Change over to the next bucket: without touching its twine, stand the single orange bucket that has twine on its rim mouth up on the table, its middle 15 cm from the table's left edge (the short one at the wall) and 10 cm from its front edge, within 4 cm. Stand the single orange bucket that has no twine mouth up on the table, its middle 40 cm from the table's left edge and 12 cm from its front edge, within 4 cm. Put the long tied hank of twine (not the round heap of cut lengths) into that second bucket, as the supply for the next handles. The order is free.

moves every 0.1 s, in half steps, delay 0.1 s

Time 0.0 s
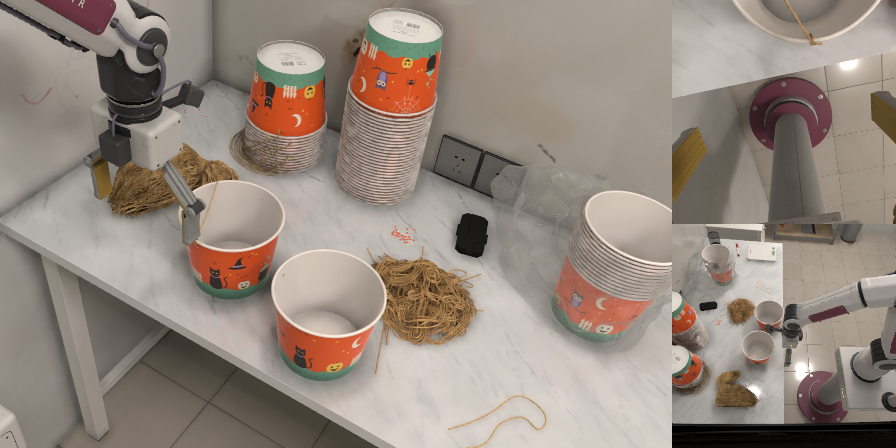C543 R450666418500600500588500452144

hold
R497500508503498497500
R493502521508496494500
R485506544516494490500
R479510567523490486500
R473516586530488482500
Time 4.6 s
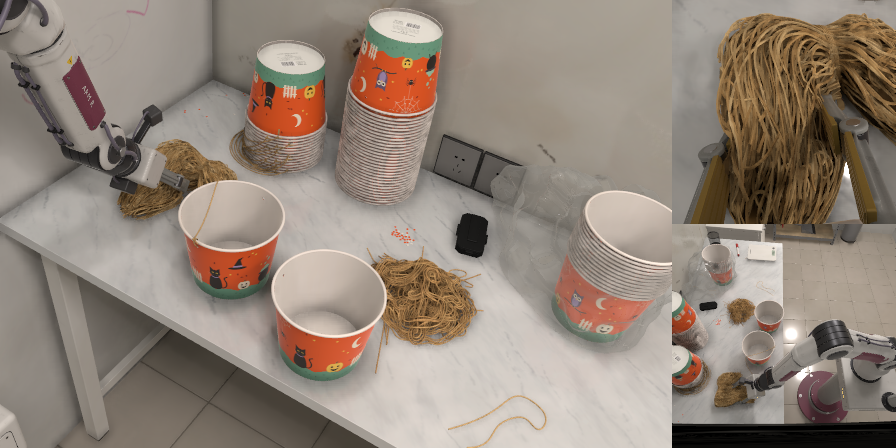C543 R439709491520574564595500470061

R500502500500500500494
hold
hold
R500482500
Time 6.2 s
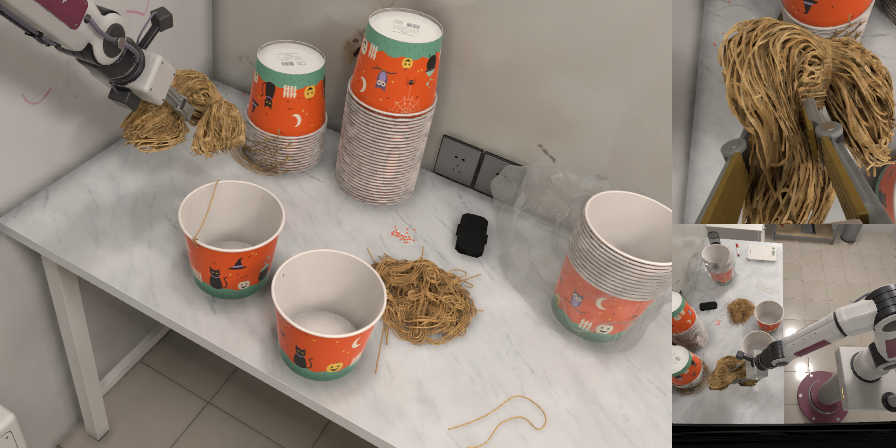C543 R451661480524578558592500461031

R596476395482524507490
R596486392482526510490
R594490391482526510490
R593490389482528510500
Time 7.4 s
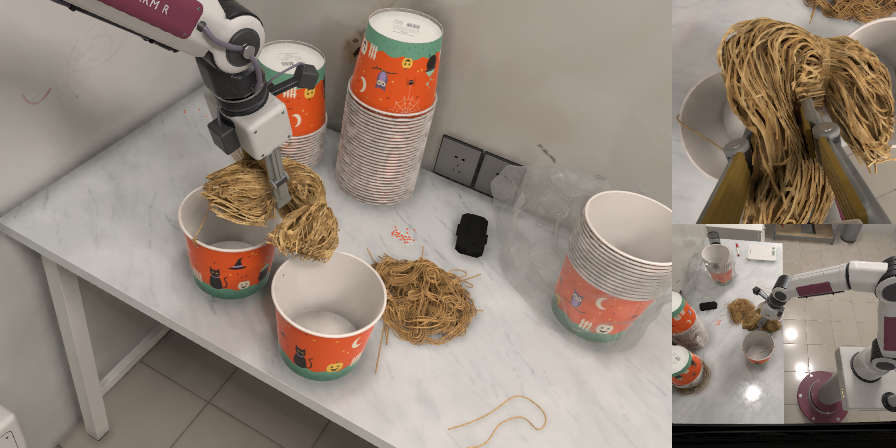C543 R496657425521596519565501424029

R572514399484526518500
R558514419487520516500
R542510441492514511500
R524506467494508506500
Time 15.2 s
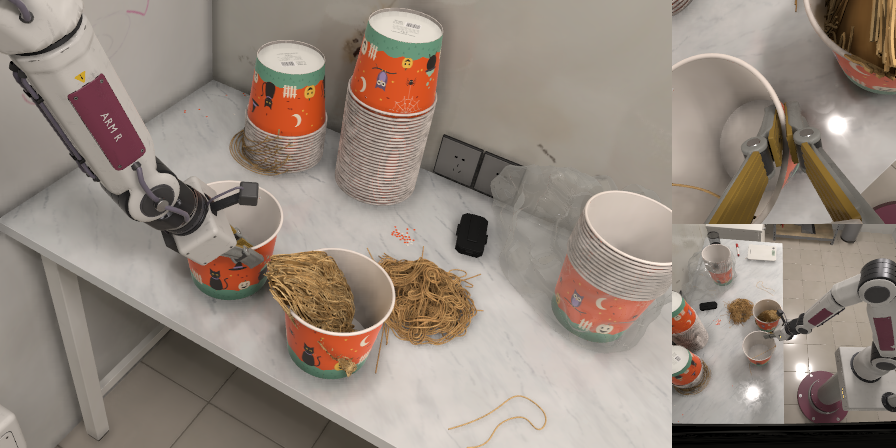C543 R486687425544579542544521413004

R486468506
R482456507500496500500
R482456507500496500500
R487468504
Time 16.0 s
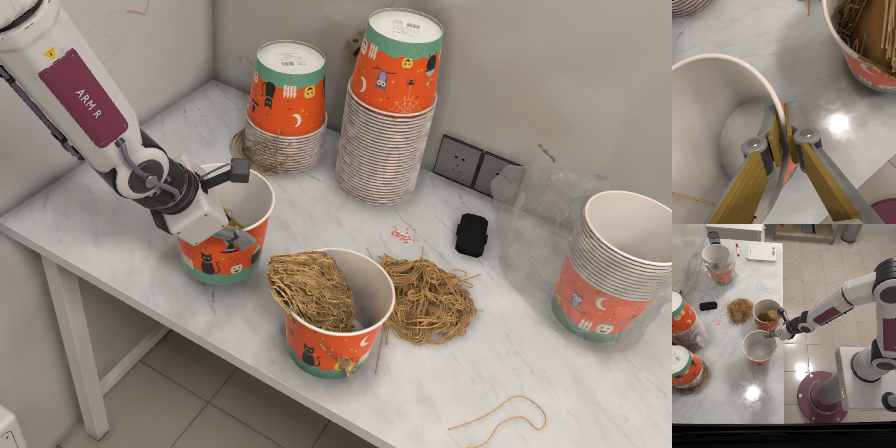C543 R483679426544579543547521414004

hold
hold
hold
hold
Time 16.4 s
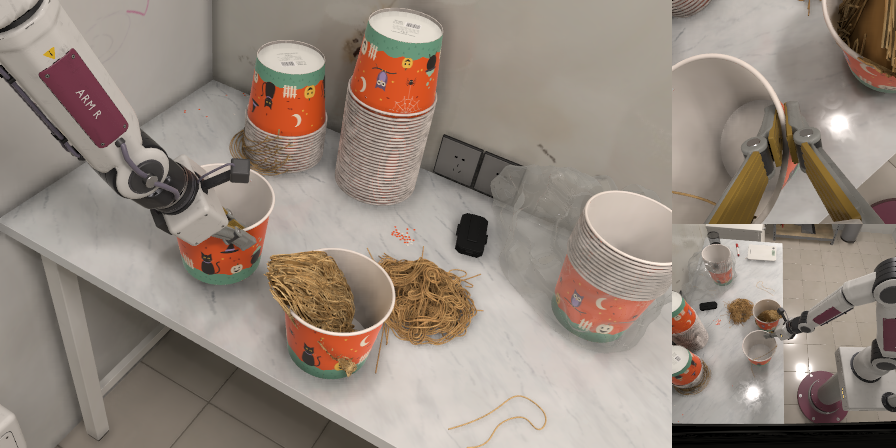C543 R483679426544579543547521414004

hold
R484500507500496500500
R466498514500492500500
R438498526500486500500
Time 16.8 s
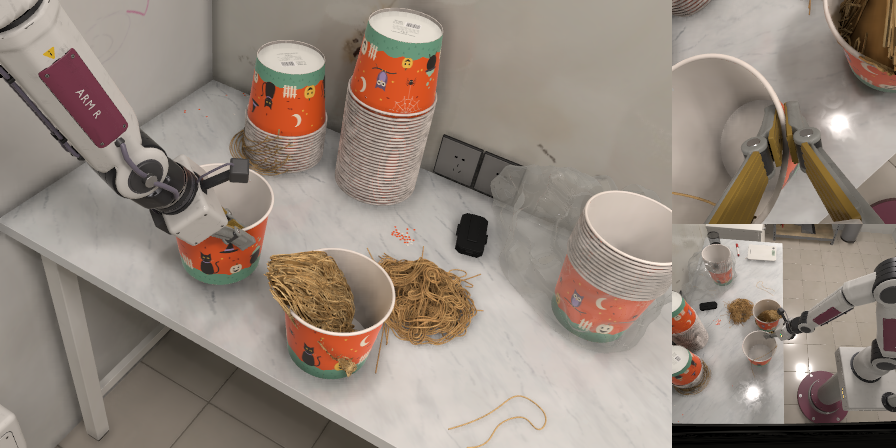C543 R481679427543579543548521415004

R415496534500482500500
R397496544501476501500
R386498550501472501500
R383500555501470501500
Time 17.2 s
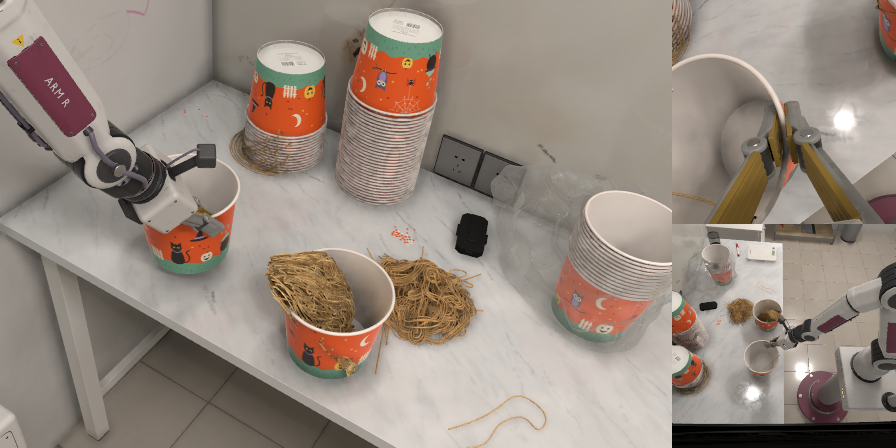C543 R466678433538579548558521421004

R380500558501468501500
R383500561501468501500
R388500561501470501500
R404508554501474501500
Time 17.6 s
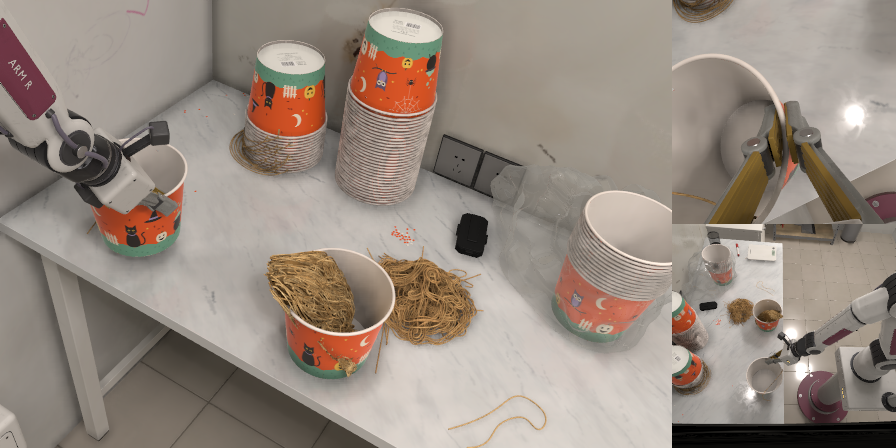C543 R446678442529579554571521432004

R422514547500478500500
R444526534500484500500
R459534527500488500500
R473540518501492501500
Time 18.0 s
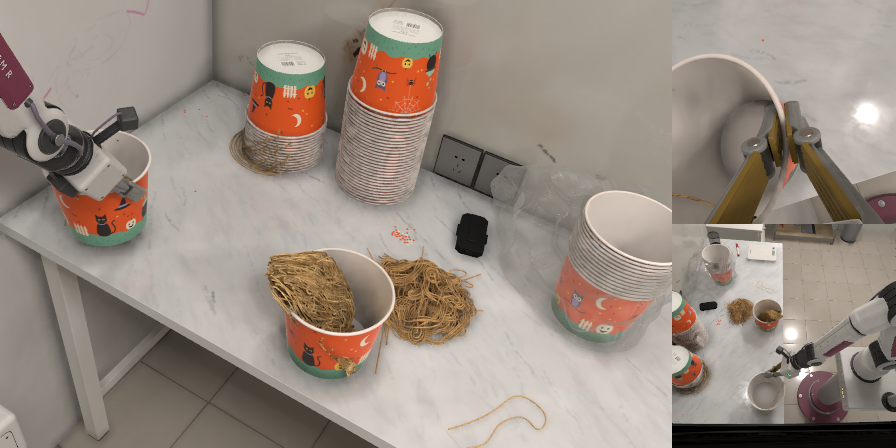C543 R435682449523579557577520440004

R482538513501494501536
R490526507
hold
R499504499
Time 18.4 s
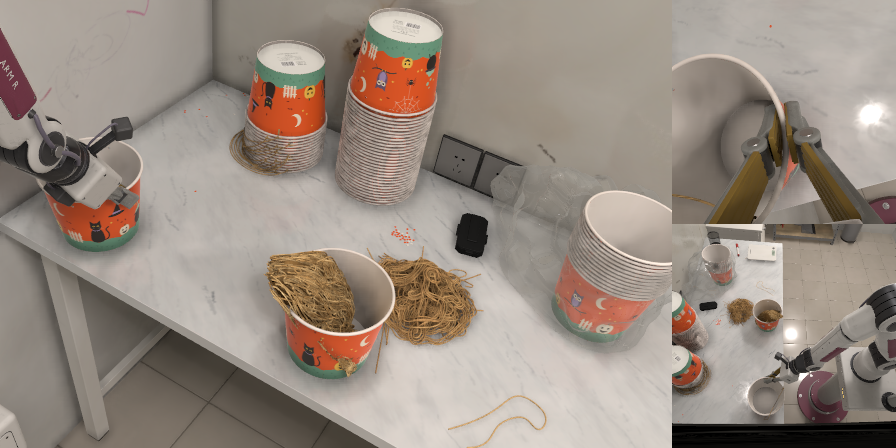C543 R433687451521579558579521442005

hold
hold
hold
hold
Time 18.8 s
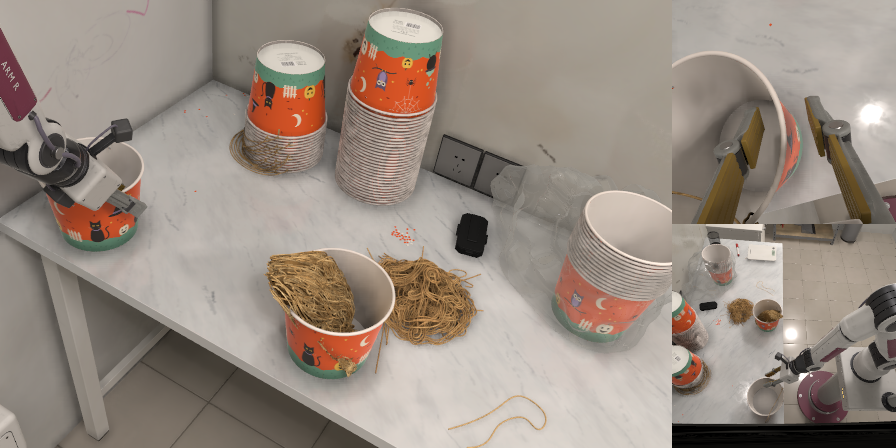C543 R433687450521579558579521442042

hold
hold
hold
hold
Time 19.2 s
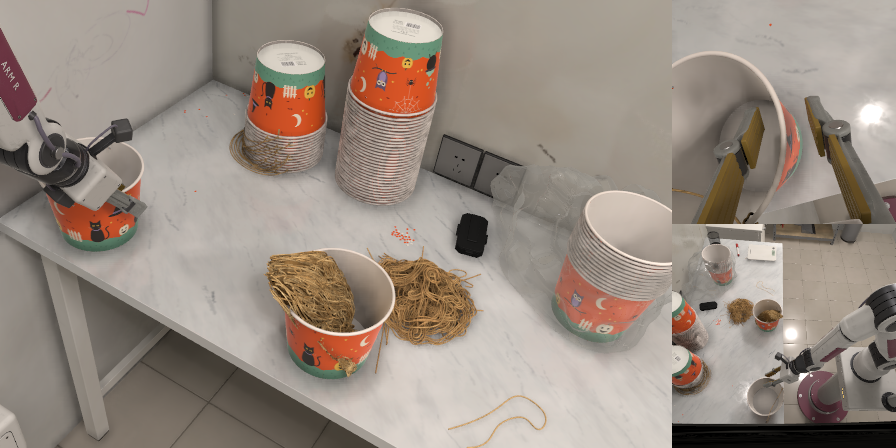C543 R433687450521579558579521442042

hold
hold
hold
hold
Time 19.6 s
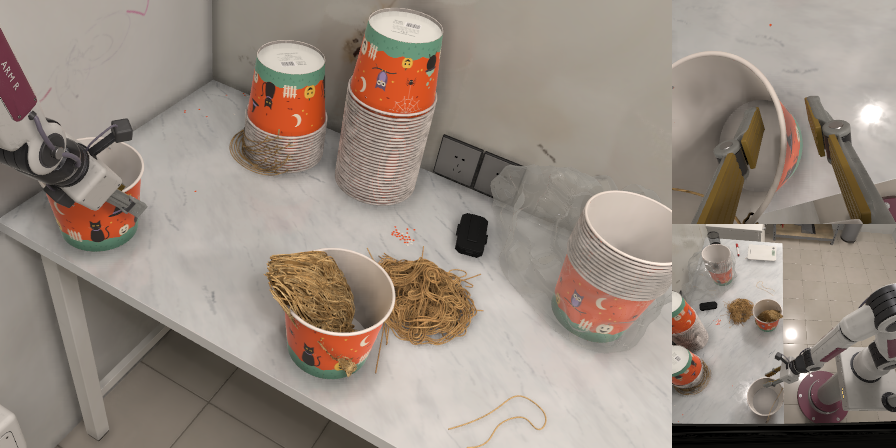C543 R433687450521579558579521442042

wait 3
R500496500
R497482494
R496460484
R496432473500502500500
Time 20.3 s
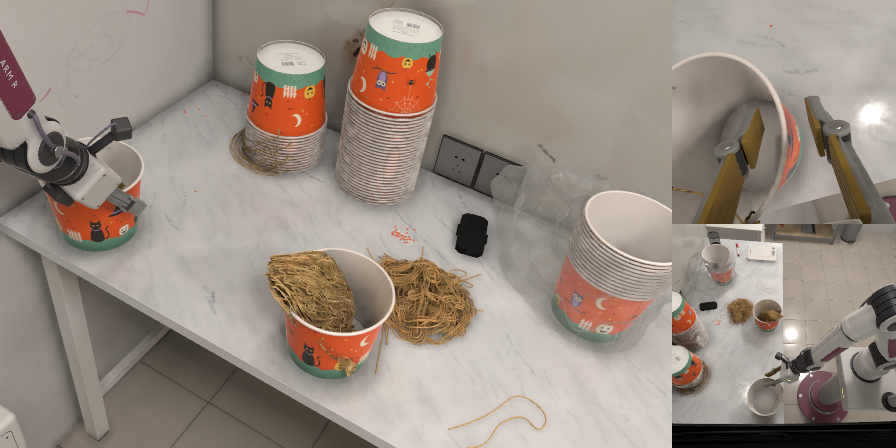C543 R432684450521579558579521442042

R501410465500504500500
R523396460500508500500
R547394456499514501500
R575402453499522501500
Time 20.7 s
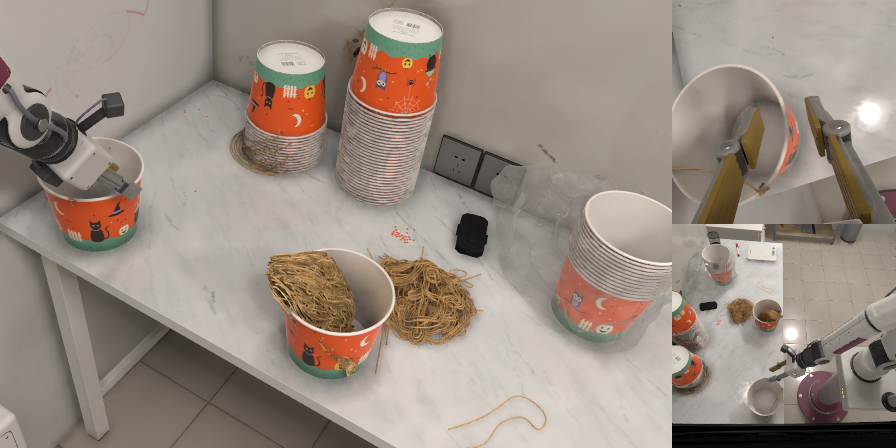C543 R435668443523579557576521439042

R595416447499526499500
R613442440499530499500
R626466433499534499500
R634486428500536500500
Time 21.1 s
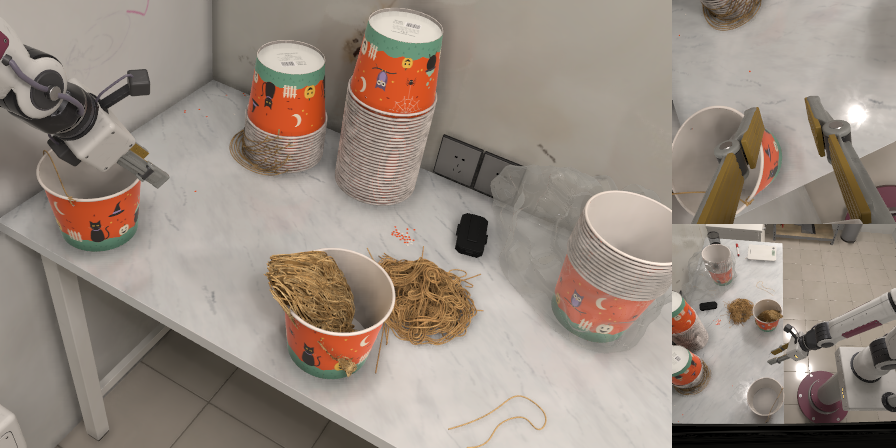C543 R451657435532579552566521428042

R637494422500536500500
R636500418499536499500
R634500413499536499500
R631502408500536497500
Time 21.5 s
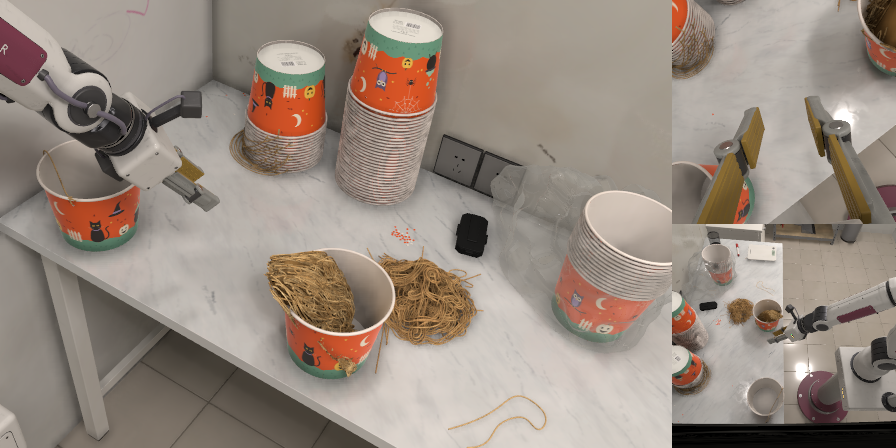C543 R472656423542579545550521416042

R628504402500536497500
R626508399500534497500
R624516398499534499500
R619528395499532499500
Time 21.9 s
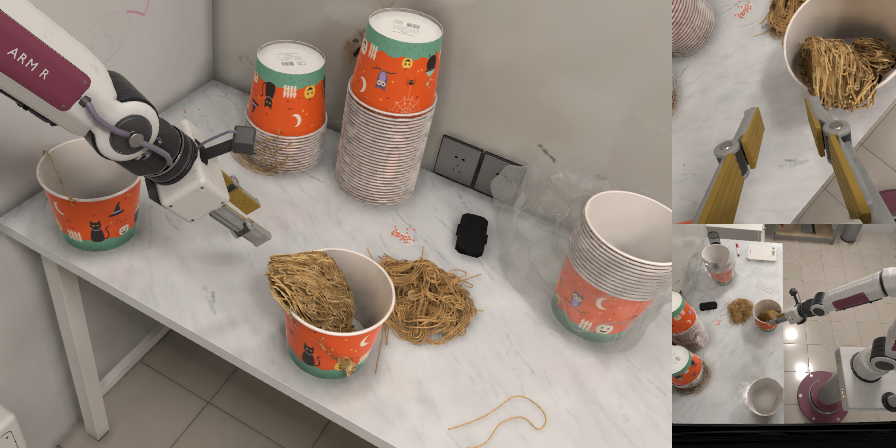C543 R492657408550579536533521408042

R613540395499532499500
R603548399499528499500
R590552406499526499500
R573548423499520499500
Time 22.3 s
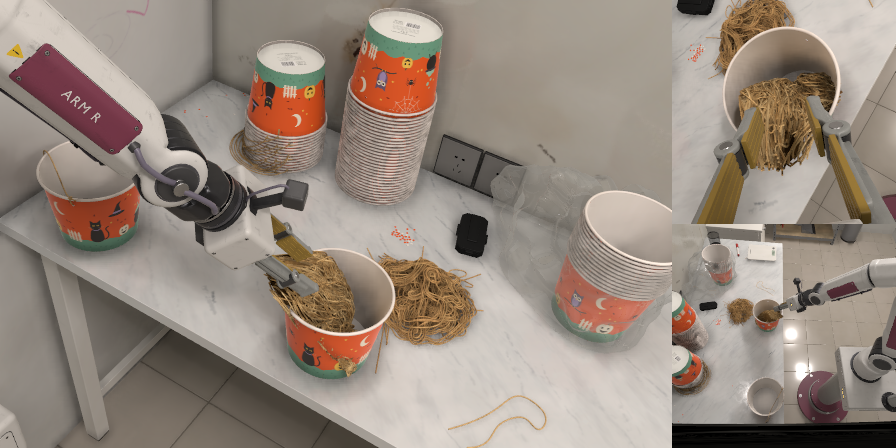C543 R509664393555579527518521404042

R552538442499516499500
R532524465
hold
hold
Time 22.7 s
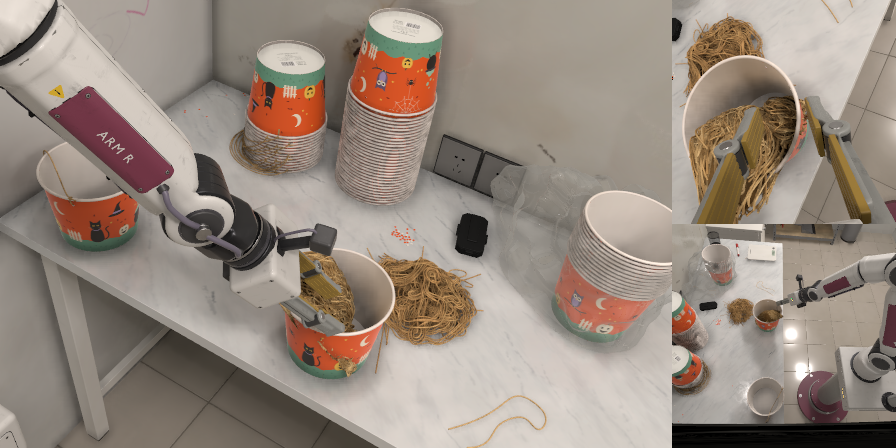C543 R516669386557579523511521403042

hold
hold
hold
R506516500
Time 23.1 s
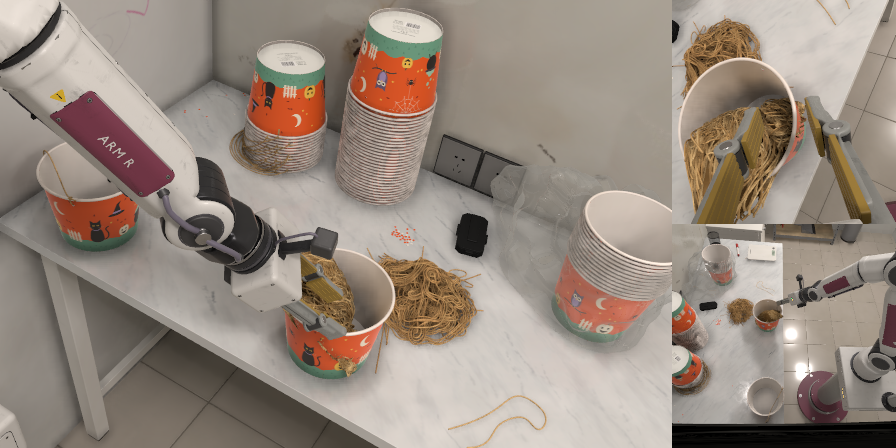C543 R516669386557579523511520403042

R513532501
R523554506
R527564507
R528568508
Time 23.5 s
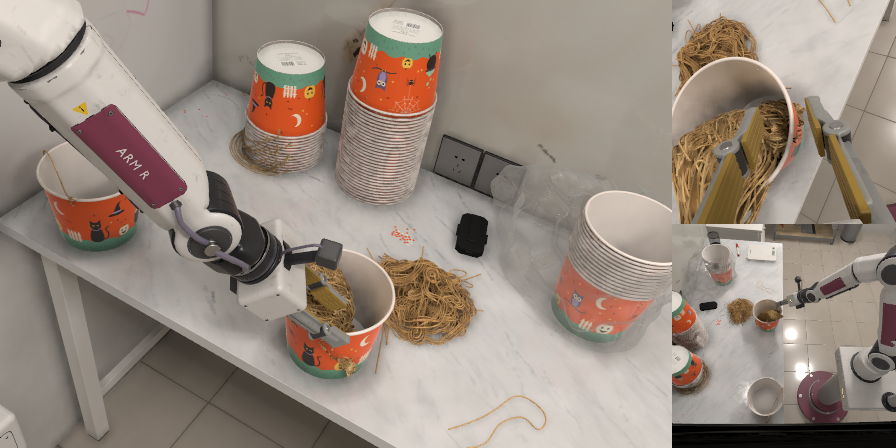C543 R519676386557579523511520403042

R525562508
R521552507
R517542506
R511526503
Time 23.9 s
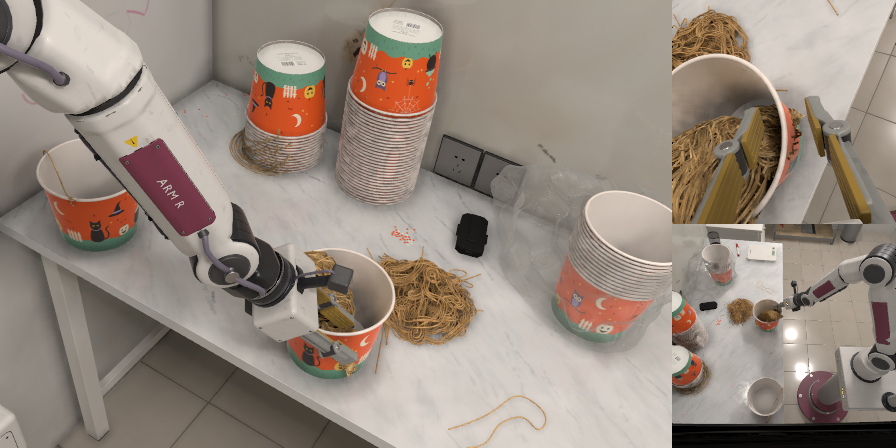C543 R523686388557579523511520403042

hold
hold
R500500500500502500460
R499500501500502500460
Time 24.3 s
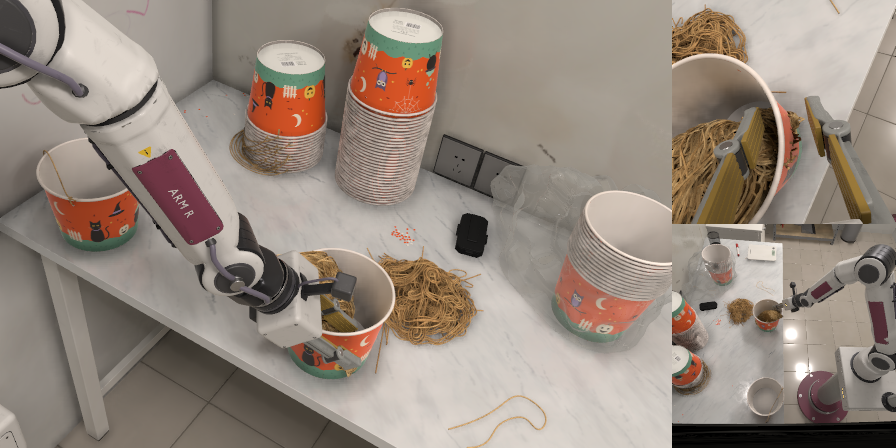C543 R523687388557579523511520403042

R499500501500500500460
hold
hold
R500500500500500500476
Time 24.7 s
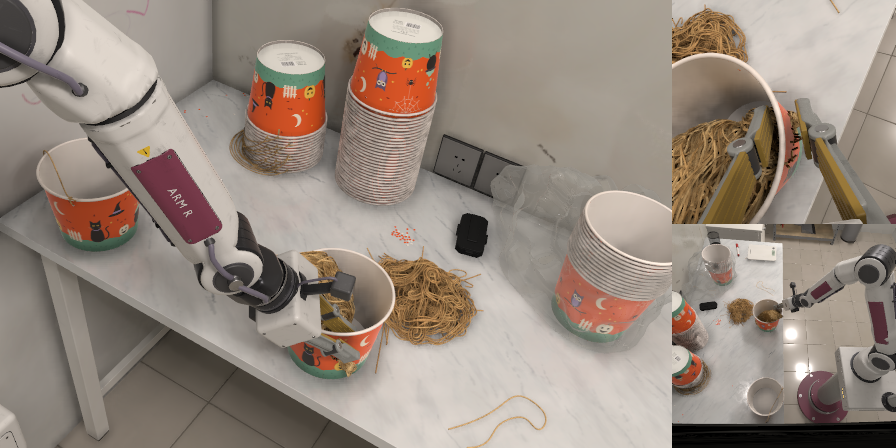C543 R523687388557579523511520403005

hold
hold
R500498500
R494484503
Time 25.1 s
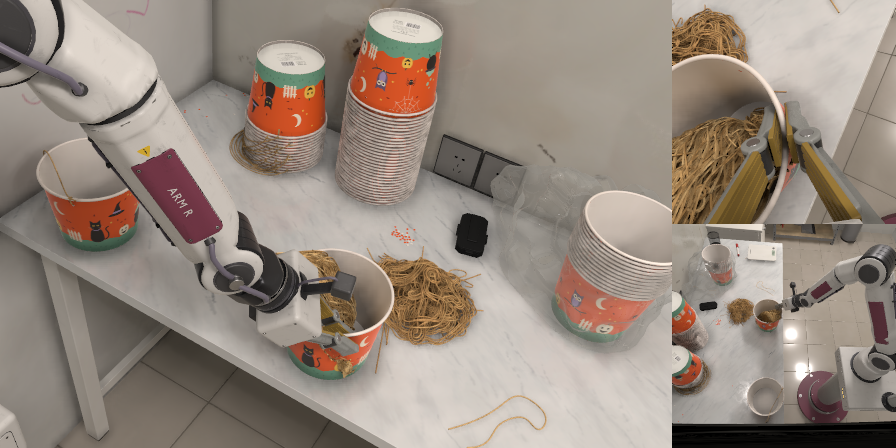C543 R523687388557579523511521403005

R487468507500498500500
R483454511501496499500
R483454511
R489466509
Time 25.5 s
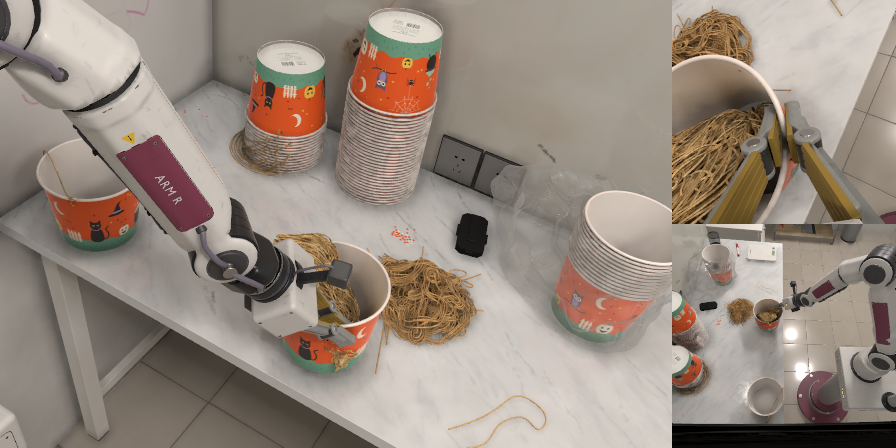C543 R521681389557579524512520403005

hold
R497494503501500501500
R500498503
hold
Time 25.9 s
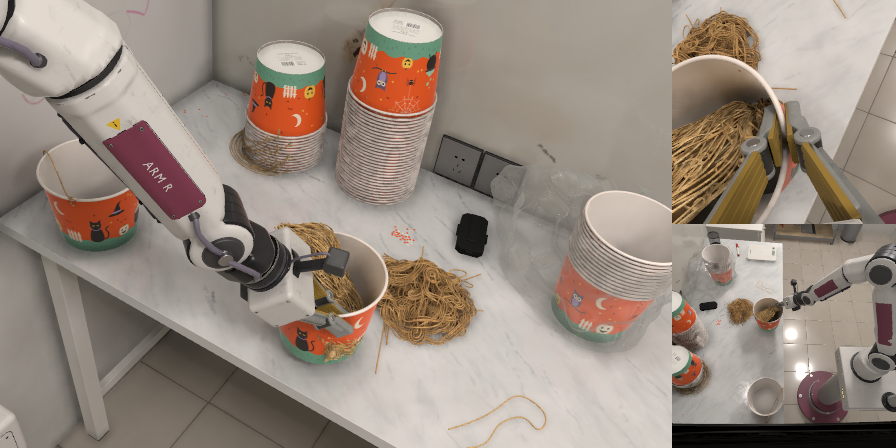C543 R520679390557579524512520403005

hold
hold
hold
hold
